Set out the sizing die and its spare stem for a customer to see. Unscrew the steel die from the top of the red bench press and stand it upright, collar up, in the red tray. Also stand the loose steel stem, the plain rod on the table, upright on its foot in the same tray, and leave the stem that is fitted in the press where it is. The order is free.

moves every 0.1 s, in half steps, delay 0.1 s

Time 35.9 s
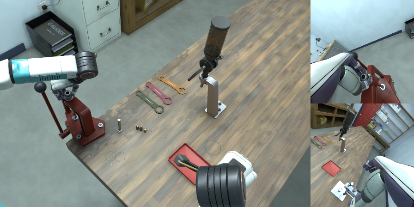C555 R548661315500600500569500573093t515490622i521603619m504605623r487605619l472601598e538661230 L429719421500600500598500480020t515472622i521436623m503436623r488442619l472440608e381664381

L500502500500518500500t499500500r500499500l500499500
L501502498500532500500t500501500i500499500m500499500r500498500l500498500
L501500498500558500500m500499500r500498500
L500500497498584499500t500503500i500496500m500496500r500496500l500496500e437500490
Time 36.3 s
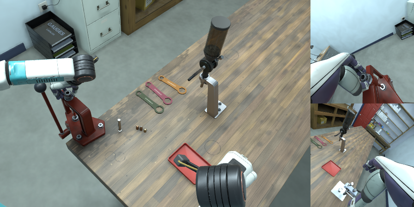C555 R548661315500600500569500573093t515490622i521603619m504605623r487605619l472601598e538661230 L429719421500600500589500454024t514473622i522435623m503434623r488440619l472438608e375664381

L500500497498600499500t500505500i500494500m500493500r500491500l501494500
L500500497500606500500t501503500r500491500l501494500
L500500497500608500500m501498500r500493500l501494500
L500498497500610500500t501499500l500494500
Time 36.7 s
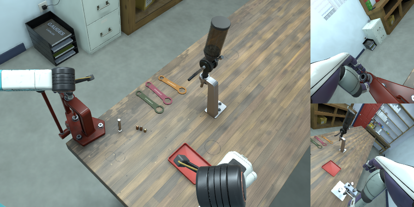C555 R548661315500600500569500573093t515490622i521603619m504605623r487605619l472601598e538661230 L430720420500600500540500408033t515477622i522429623m503428623r488431619l473432608e362667378

L500498497500610500500r500498500
L497500498500608500500
L497500498498602499500
L497500500500598497500
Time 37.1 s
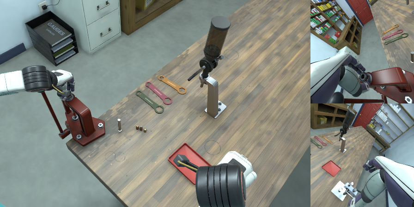C555 R548661315500600500569500573093t515490622i521603619m504605623r487605619l472601598e538661230 L430719420499600500460500408032t515476622i522429623m504429623r488429619l473427608e343681373

L498500499500594497500
L497500500498592499500
L497498500498592499500
L497498500498594499500i499501500
